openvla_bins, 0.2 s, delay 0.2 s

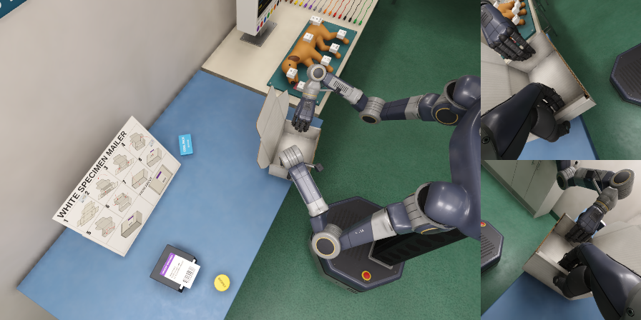R 276 -140 1287, -4 57 82, -29 78 -55, 3, tips 16 37 123, 22 55 125, 4 55 124, -13 55 121, -28 55 109. L 203 54 1208, -8 66 74, -32 69 -65, 31, tips 15 -27 123, 20 -74 125, 4 -72 125, -12 -70 121, -27 -72 109. Base. Camera 1923, 0 -48 -88

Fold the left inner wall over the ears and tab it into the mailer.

128 128 128 128 128 128 0 128 128 128 128 128 128 128 128 128 128 128 128 128 128 128 127 131 128 138 131 126 29 128 127 128 128 129 128 128 130 128 128 128 128 128 129 128 128 128 128
